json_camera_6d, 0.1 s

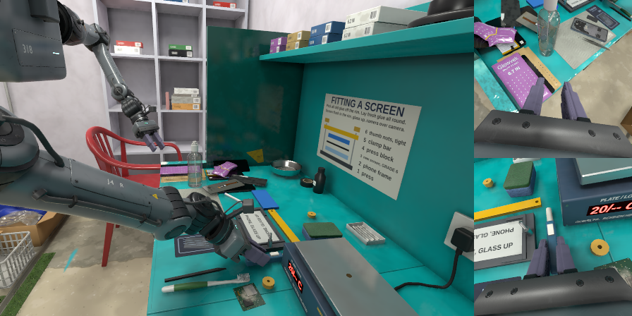R 58 238 612, 71 58 39, 24 32 -92, 17. L -332 -46 1051, 58 80 -17, -56 24 -79, 32. Base. Camera 1185, 4 -95 -31
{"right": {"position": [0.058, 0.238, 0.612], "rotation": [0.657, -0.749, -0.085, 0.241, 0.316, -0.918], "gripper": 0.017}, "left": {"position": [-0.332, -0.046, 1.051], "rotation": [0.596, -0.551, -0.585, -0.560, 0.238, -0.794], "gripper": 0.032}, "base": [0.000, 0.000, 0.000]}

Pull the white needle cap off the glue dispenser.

{"right": {"position": [0.054, 0.228, 0.607], "rotation": [0.657, -0.749, -0.085, 0.241, 0.316, -0.918], "gripper": 0.000}, "left": {"position": [-0.325, -0.042, 1.041], "rotation": [0.629, -0.570, -0.528, -0.517, 0.201, -0.832], "gripper": 0.032}, "base": [0.000, 0.000, 0.000]}
